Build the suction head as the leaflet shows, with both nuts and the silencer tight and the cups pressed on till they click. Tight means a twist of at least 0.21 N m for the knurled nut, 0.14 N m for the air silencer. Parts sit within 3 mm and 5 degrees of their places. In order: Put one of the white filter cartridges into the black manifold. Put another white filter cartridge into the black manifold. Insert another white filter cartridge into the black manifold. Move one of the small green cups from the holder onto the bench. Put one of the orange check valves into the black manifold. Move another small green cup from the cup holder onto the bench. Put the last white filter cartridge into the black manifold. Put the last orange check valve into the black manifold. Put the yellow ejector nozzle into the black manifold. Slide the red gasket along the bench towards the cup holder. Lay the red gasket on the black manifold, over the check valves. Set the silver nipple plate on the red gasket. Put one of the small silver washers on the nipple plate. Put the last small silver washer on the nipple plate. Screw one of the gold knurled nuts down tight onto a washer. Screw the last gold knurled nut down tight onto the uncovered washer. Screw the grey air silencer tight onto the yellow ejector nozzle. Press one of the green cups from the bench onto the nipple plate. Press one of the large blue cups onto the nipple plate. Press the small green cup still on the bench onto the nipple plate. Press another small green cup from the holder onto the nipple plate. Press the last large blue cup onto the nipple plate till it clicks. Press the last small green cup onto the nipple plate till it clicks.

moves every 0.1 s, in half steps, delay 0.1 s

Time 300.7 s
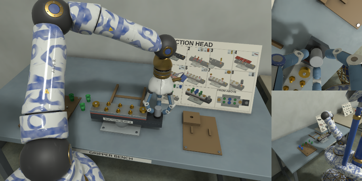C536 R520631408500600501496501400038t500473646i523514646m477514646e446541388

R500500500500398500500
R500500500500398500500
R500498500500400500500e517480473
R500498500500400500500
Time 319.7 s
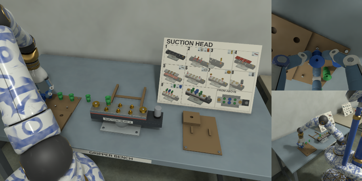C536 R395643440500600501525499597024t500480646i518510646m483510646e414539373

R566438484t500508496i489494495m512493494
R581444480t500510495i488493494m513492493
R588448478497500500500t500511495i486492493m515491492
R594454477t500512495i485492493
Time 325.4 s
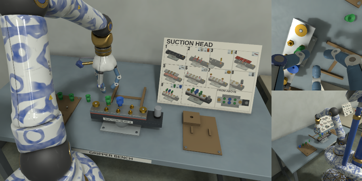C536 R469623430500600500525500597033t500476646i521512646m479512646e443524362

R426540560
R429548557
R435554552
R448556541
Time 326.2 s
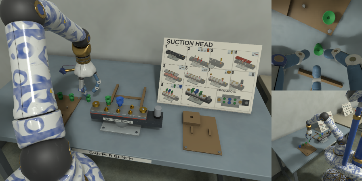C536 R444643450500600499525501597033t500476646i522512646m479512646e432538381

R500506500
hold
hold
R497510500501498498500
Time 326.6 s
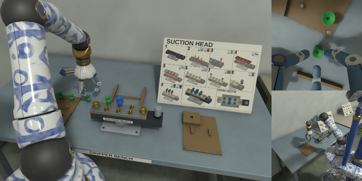C536 R444644450499600500525500597033t500476646i522512646m479512646e432539382

R494520501
R496524502
R499524502
R500518500
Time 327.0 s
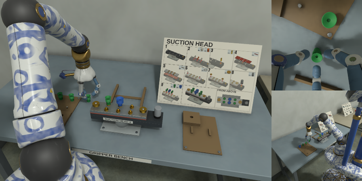C536 R443649450500600500525500597033t500476646i522512646m479512646e431540384

R500512500
hold
hold
hold
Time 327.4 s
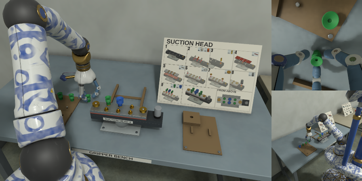C536 R443651450500600500525500597033t500476646i522512646m479512646e431541385

Rt500504500i496498500m504498500
hold
Rt500504500i496498500m504498500
Rt500504500i496498500m504498500
Rt500504500i496498500m504498500
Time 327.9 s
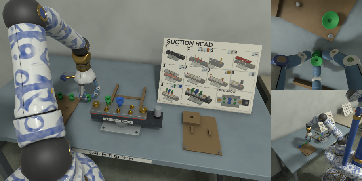C536 R443651450500600500525500597025t500480646i518510647m482510647e431541385

Rt500504500i496498500m504497500
R500496500t500500499i499499500m501499500
R500492500t500505497i493496496m507496496e494498495
R500484500t500510495i487493492m513493492
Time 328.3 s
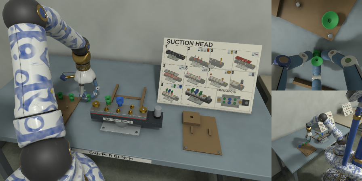C536 R443650450500600500525500597021t500482646i516509647m484509647e431541385

R501476498t500513494i484491490m516491490
R508460496t500512495i485492492
R514448491
R530436480500502500500m515491492
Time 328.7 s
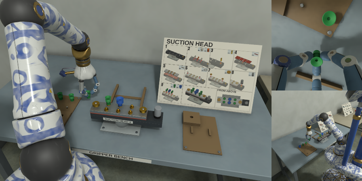C536 R444644450500600501524499597017t500483646i515508646m486508646e431539382

R545430469500504500500
R560432462
R565438458498504499500
R569444456497504500500
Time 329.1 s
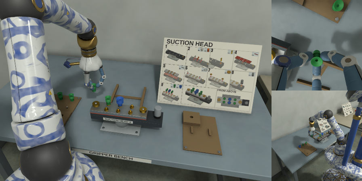C536 R454629443500600501526499596018t500483646i514508646m486508646e436531373

R573448451497504500500
R578456451498504499500
R578462451498504499500
R579468449
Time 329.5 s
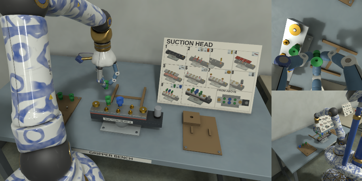C536 R470619432500600501529499596018t500483646i514508646m486508646e443525363

R582478448500504500500
R583494447500504500500
R578510451498504499500
R560528462
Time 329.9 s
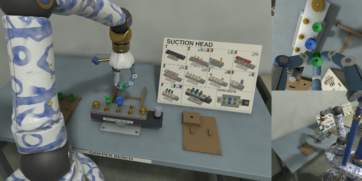C536 R488616421500600501532499595018t500483646i514508646m486508646e449522356

R538542475498502499500
R521540485
R508530493
R501516498
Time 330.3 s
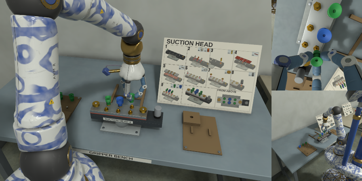C536 R495623416500600501533499594018t500483646i514508646m486508646e451523358

hold
hold
Ri486491492
R500500500
R502504501
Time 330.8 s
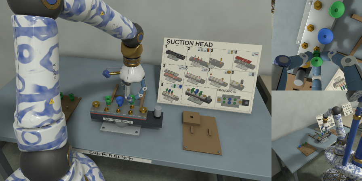C536 R495625416500600501533499594018t500483646i515508646m486508646e451523359

R503506500
R500508500
R500508500
R500508500
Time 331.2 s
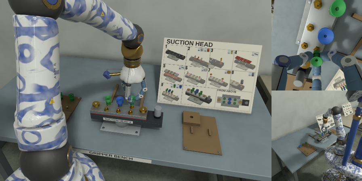C536 R495626416500600501533499594018t500483646i515508646m486508646e451524360

R500508500e494504508
R500508500
R500510500
R501510498
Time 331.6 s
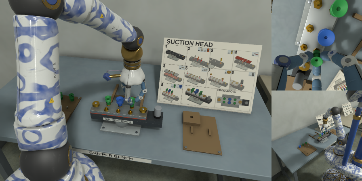C536 R495628416500600500533499594018t500483646i515508646m486508646e450524361

R500508500
hold
hold
R500500500m514490492
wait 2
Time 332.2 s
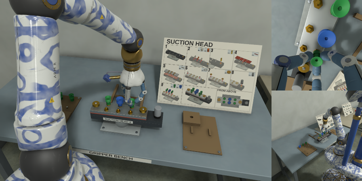C536 R495629416500600501533499594017t500483646i515508646m486508646e451525362

hold
R500502500t500510495i488493494m512492493
R500504500500502500500t500504499i495497498m505496498
Rt500499500i501500500m499500500
Rt500499500i501501500m499501500
R500500500t500498500i501501500m499501500
R500492500t500498500i502501500m498501500
